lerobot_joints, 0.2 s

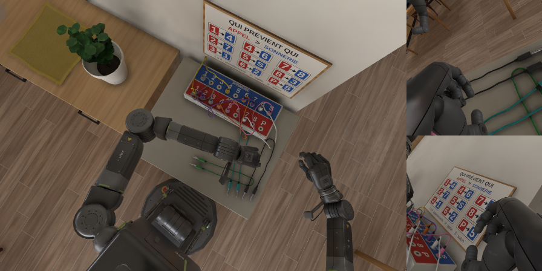R joints 99 46 -123 70 38 52 56, 611 -173 197, 33 73 -60, 25 55 80, 10, tips 17 29 106, 18 65 108, 6 43 74, -10 41 66, -21 39 60. L joints 76 23 -75 97 68 -63 7, 481 -37 109, 4 3 -100, -44 90 1, 10, tips 18 -29 107, 18 -65 108, 6 -43 75, -10 -40 66, -21 -39 59. Torso joints 271. Base. Camera 339 71 1050, 12 10 -99, 64 -77 0
{"right_j1.pos": 98.7, "right_j2.pos": 46.1, "right_j3.pos": -123.3, "right_j4.pos": 69.6, "right_j5.pos": 37.5, "right_j6.pos": 51.7, "right_j7.pos": 55.8, "right_grip.pos": 11, "right_thumb_x.pos": 17.3, "right_thumb_y.pos": 28.6, "right_thumb_z.pos": 106.1, "right_index_x.pos": 17.7, "right_index_y.pos": 64.9, "right_index_z.pos": 107.9, "right_middle_x.pos": 5.8, "right_middle_y.pos": 43.1, "right_middle_z.pos": 74.1, "right_ring_x.pos": -10.0, "right_ring_y.pos": 40.7, "right_ring_z.pos": 65.6, "right_little_x.pos": -21.0, "right_little_y.pos": 39.3, "right_little_z.pos": 59.6, "left_j1.pos": 76.1, "left_j2.pos": 23.3, "left_j3.pos": -75.4, "left_j4.pos": 97.5, "left_j5.pos": 68.1, "left_j6.pos": -63.3, "left_j7.pos": 7.0, "left_grip.pos": 11, "left_thumb_x.pos": 17.5, "left_thumb_y.pos": -28.7, "left_thumb_z.pos": 106.6, "left_index_x.pos": 17.7, "left_index_y.pos": -65.2, "left_index_z.pos": 107.8, "left_middle_x.pos": 5.7, "left_middle_y.pos": -43.2, "left_middle_z.pos": 74.7, "left_ring_x.pos": -9.9, "left_ring_y.pos": -40.5, "left_ring_z.pos": 65.6, "left_little_x.pos": -21.4, "left_little_y.pos": -39.0, "left_little_z.pos": 59.4, "t1.pos": 270.8, "forward.pos": 0.0, "left.pos": 0.0, "turn_left.pos": 0.0}

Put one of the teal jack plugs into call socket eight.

{"right_j1.pos": 98.6, "right_j2.pos": 46.1, "right_j3.pos": -123.3, "right_j4.pos": 69.6, "right_j5.pos": 37.5, "right_j6.pos": 51.7, "right_j7.pos": 55.7, "right_grip.pos": 11, "right_thumb_x.pos": 17.3, "right_thumb_y.pos": 28.6, "right_thumb_z.pos": 106.0, "right_index_x.pos": 16.9, "right_index_y.pos": 64.8, "right_index_z.pos": 107.8, "right_middle_x.pos": 5.7, "right_middle_y.pos": 43.2, "right_middle_z.pos": 74.3, "right_ring_x.pos": -10.0, "right_ring_y.pos": 41.0, "right_ring_z.pos": 65.3, "right_little_x.pos": -21.5, "right_little_y.pos": 39.3, "right_little_z.pos": 59.1, "left_j1.pos": 70.9, "left_j2.pos": 25.3, "left_j3.pos": -73.0, "left_j4.pos": 97.1, "left_j5.pos": 77.7, "left_j6.pos": -61.8, "left_j7.pos": 4.1, "left_grip.pos": 11, "left_thumb_x.pos": 17.5, "left_thumb_y.pos": -28.4, "left_thumb_z.pos": 106.9, "left_index_x.pos": 17.8, "left_index_y.pos": -65.5, "left_index_z.pos": 107.6, "left_middle_x.pos": 5.6, "left_middle_y.pos": -43.3, "left_middle_z.pos": 74.9, "left_ring_x.pos": -9.9, "left_ring_y.pos": -40.5, "left_ring_z.pos": 65.8, "left_little_x.pos": -21.6, "left_little_y.pos": -39.1, "left_little_z.pos": 59.8, "t1.pos": 270.8, "forward.pos": 0.1, "left.pos": -0.1, "turn_left.pos": 0.0}
